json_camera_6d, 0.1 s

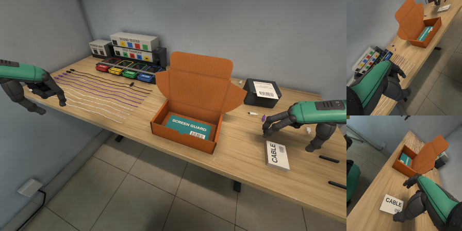R 311 66 366, -1 71 70, -87 -36 35, 86, tips 15 -4 124, 24 97 126, 6 97 125, -10 40 66, -21 39 59. L -328 -25 362, 1 70 71, -74 48 -47, 18, tips 15 -24 124, 15 -71 126, 6 -43 74, -10 -41 66, -22 -39 60. Base. Head 0 31. Camera 1197, 0 -71 -71
{"right": {"position": [0.311, 0.066, 0.366], "rotation": [-0.502, 0.602, -0.621, -0.865, -0.355, 0.354], "gripper": 0.086, "thumb": [0.015, -0.004, 0.124], "index": [0.024, 0.097, 0.126], "middle": [0.006, 0.097, 0.125], "ring": [-0.010, 0.040, 0.066], "little": [-0.021, 0.039, 0.059]}, "left": {"position": [-0.328, -0.025, 0.362], "rotation": [0.673, 0.519, -0.526, -0.739, 0.483, -0.469], "gripper": 0.018, "thumb": [0.015, -0.024, 0.124], "index": [0.015, -0.071, 0.126], "middle": [0.006, -0.043, 0.074], "ring": [-0.010, -0.041, 0.066], "little": [-0.022, -0.039, 0.060]}, "base": [0.000, 0.000, 0.000], "head": [0.002, 0.542]}

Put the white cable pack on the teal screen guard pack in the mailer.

{"right": {"position": [0.320, 0.084, 0.379], "rotation": [-0.398, 0.643, -0.655, -0.917, -0.287, 0.276], "gripper": 0.086, "thumb": [0.015, -0.003, 0.124], "index": [0.024, 0.097, 0.126], "middle": [0.006, 0.097, 0.125], "ring": [-0.010, 0.040, 0.065], "little": [-0.021, 0.039, 0.059]}, "left": {"position": [-0.329, -0.025, 0.363], "rotation": [0.673, 0.519, -0.526, -0.739, 0.483, -0.469], "gripper": 0.018, "thumb": [0.015, -0.024, 0.124], "index": [0.015, -0.070, 0.126], "middle": [0.006, -0.043, 0.074], "ring": [-0.010, -0.041, 0.065], "little": [-0.021, -0.039, 0.060]}, "base": [0.000, 0.000, 0.000], "head": [0.002, 0.542]}
